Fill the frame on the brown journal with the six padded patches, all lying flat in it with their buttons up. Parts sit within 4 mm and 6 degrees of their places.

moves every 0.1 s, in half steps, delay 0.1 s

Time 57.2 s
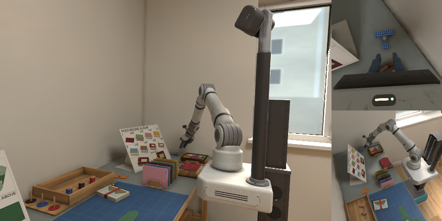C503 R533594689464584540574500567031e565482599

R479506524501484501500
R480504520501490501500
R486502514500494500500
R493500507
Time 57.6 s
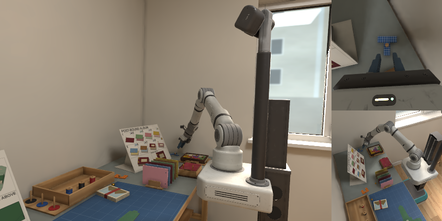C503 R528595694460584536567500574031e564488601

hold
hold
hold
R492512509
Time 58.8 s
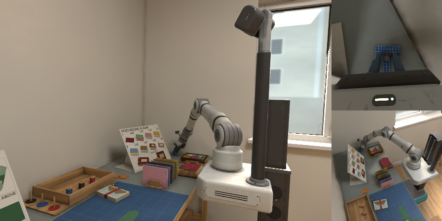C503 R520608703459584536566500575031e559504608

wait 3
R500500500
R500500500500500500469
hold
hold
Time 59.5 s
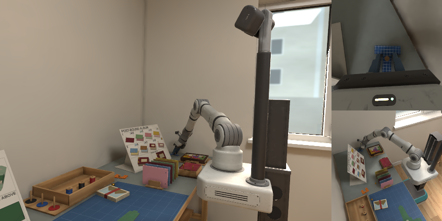C503 R520609703459584536566500575025e559505608

hold
hold
hold
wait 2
R500480500
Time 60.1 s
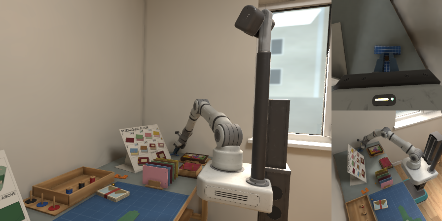C503 R520609703459584536566500575012e559505608

R503462497500502500500
R514446480500506500500
R525442463500512500500
R535442450500524500500
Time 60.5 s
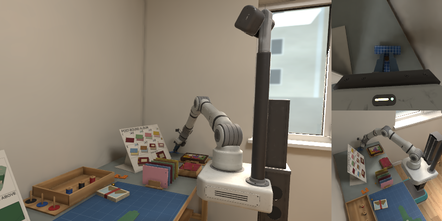C503 R522600700461584538569500573012e560493604

R539450443500534500500
R541458439500536500500
R541464439500538500500
R544472439500538500500
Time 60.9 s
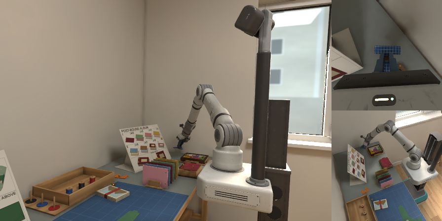C503 R530590688470583547584500554012e562475593

R546478442500538500500
R549484445500538500500
R552490447500538500500
R555496453500538500500
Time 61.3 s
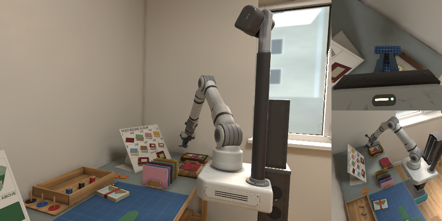C503 R540585675485583554596500527012e563465584

R559500460500538500500
R564508470497538500500
R565514480497538500500
R569520487499538499500
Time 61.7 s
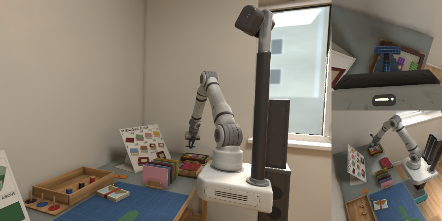C503 R554585668500583555600501499012e565462581

R572524490499536499500
R562532491499528499500
R549538493500518500500
R525536497500508500500
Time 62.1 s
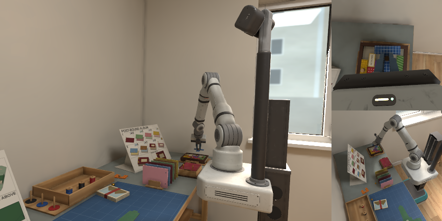C503 R568591666513584553597500476012e568465585

R510530499
R500520500
R499514499
hold
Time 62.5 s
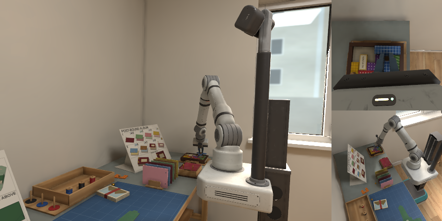C503 R570597665514584553596500474012e568468588

hold
hold
R501502501
R500506503
R500508503
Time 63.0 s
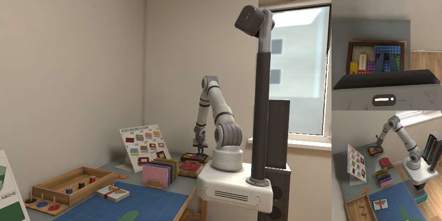C503 R570598666514584553596500474012e568469588

R500508500
R500508500
R500506500
R500504500
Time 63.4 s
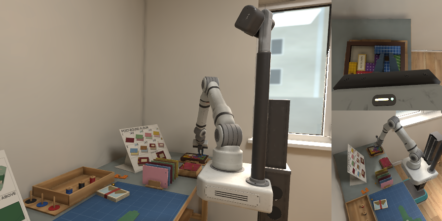C503 R570600666514584553596500474012e568470589

R500504500
R500504500
R500504500
hold
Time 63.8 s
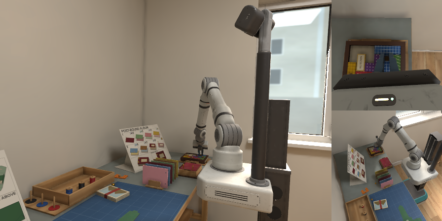C503 R570601666514584553596500474012e568470590

hold
R500502500500502500510
hold
R500502500500500500500
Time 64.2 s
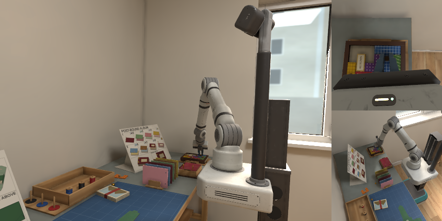C503 R570601666515584553596500473018e568471590

hold
hold
hold
R500484500
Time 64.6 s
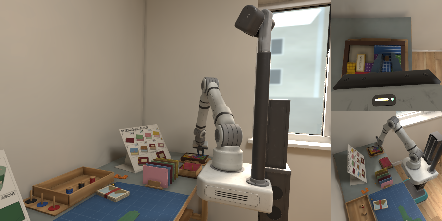C503 R570601666515584553596500473022e568471590

R497468500
R482454496500496500500
R459450493500490500503
R431448488500482500500
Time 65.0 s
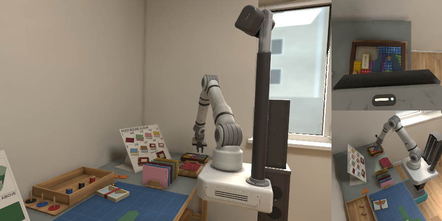C503 R566592665513584553597500477023e566465584

R411452482500476500505
R402458476500470500500
R399462471499466501503
R405468465497464500500
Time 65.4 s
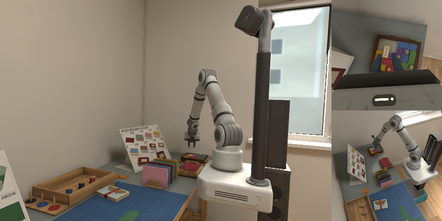C503 R545583660501584554600500498031e560458576

R409470461497462500500
R414474457499462501500
R415478452500462500500
R419482448500462500500
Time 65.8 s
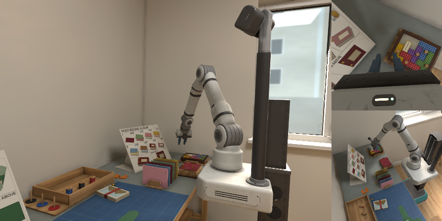C503 R526577650486584552597499526031e556454568

R421484444499462501500
R425486440499462501500
R426490438499462499500
R429492435499462499500
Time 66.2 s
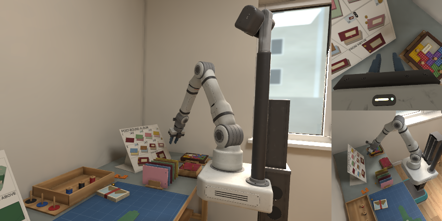C503 R509574637473585545585499552031e552451561

R430496434499464501500
R435498432499464501500
R436502431500462500500
R436504431500462500500
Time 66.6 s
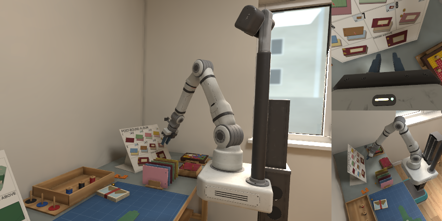C503 R495574623462585536567499574031e549449556

R437508430497462500500
R439510428497462500500
R440514430500462500500
R440516430500462500500
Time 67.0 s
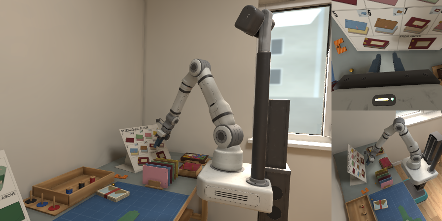C503 R481576607454586523544499590031e544450553

R440518430499464499500
R440520430499464499500
R442522431500462500500
R439526431499462501500
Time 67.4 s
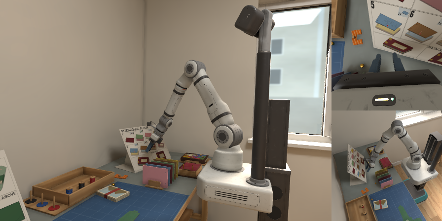C503 R468580592450586509517499599031e536453552

R437530430497462500500
R433534428499464499500
R432536430500468500500
R437536438500474500500
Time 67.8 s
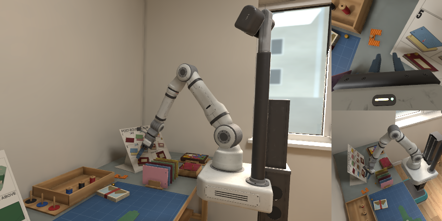C503 R454588576450587495490500600031e525459551

R447532448500480500500
R459524462500486500500
R467518473499490501500
R477512480499494501500
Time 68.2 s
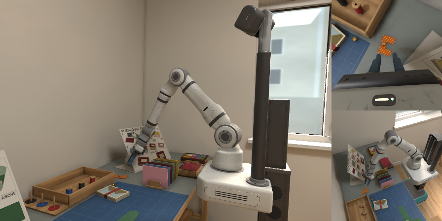C503 R444594567451587489479500598031e516465549

R484510487500496500500
R493504493
hold
hold
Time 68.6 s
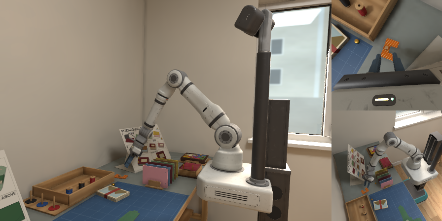C503 R442595565452587488477500597031e515466549

hold
hold
R490514499
R480530494
R470544490
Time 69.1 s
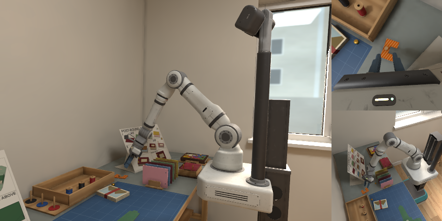C503 R440598565452587489477500597031e512469549

R467548490
R469542492
R477532494
R486520497
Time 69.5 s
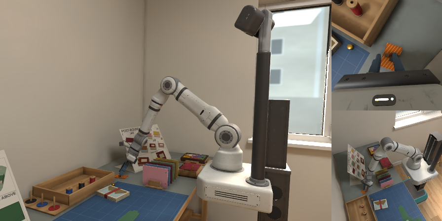C503 R434607563452587488477500597031e505477550

R492512497
R496506499
hold
hold
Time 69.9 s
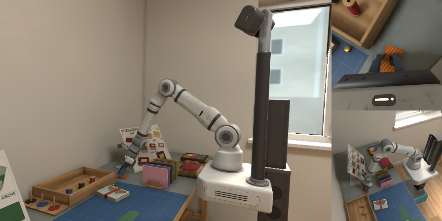C503 R432609563452587488477500597031e503478550

R500498500500500500469
hold
hold
R500500500
hold
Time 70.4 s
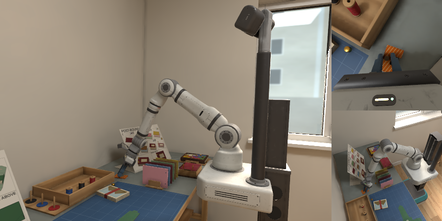C503 R432609563452587488477500597013e504478550

hold
hold
hold
R500480500
R503456500
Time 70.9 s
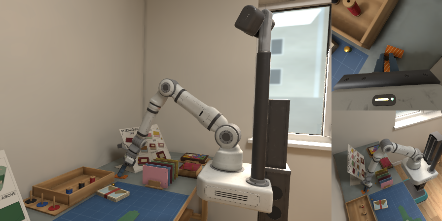C503 R432608563452587488477500597012e504477550

R511432503500504500500
R523420511500510500500
R544412524500520500500
R564414532500530500500
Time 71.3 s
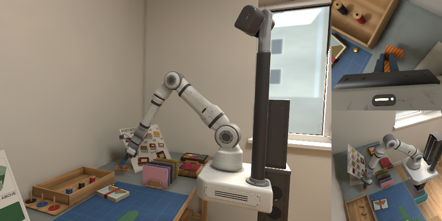C503 R437591566451587493485500599012e515465546

R574426536500538500500
R575442538500542500500
R572456538500546500500
R568466536500546500500
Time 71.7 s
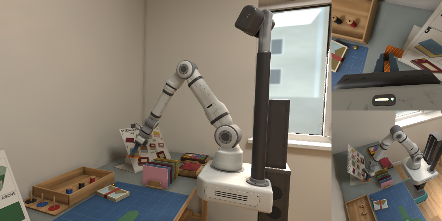C503 R453577574450586508516500599012e530452542

R567472535500546500500
R564474535500546500500
R562478536500546500500
R561484541501546499500
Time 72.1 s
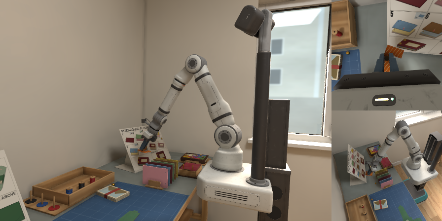C503 R467571582455586524548501588012e540446538

R558488544501546499500
R557488545500546500500
R555488546500546500500
R553490546499546499500
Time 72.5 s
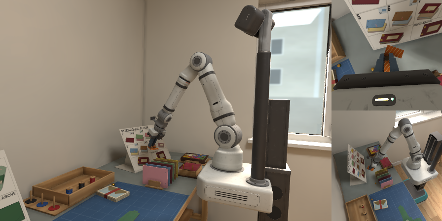C503 R480569591466586538575501566012e545444537

R551492548500546497500
R553492549501546499500
R551494551500546500500
R551494551500546500500
